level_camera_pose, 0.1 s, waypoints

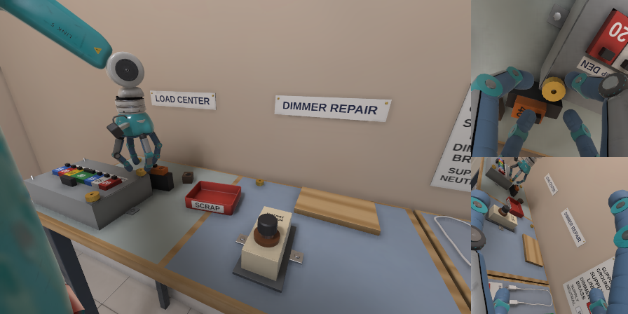R 400 -15 -51, -64 7 76, 76 -5 65, 126, tips 0 -73 123, 72 0 123, 0 72 123, -72 0 123. L -235 205 469, -1 100 0, -67 -1 -74, 43, tips 0 28 123, 28 0 123, 0 -28 123, -29 0 123. Base. Head 48 22. Camera 1152, 0 37 93, 100 0 0
R600496237436507576576495565126t500500500i500500500m500500500r500500500 L441551367499600500433499426043t500500500i500500500m500500500r500500500 B500500500 E500500

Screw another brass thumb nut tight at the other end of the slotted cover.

L449546370499600500438500422044i501500500 E499500
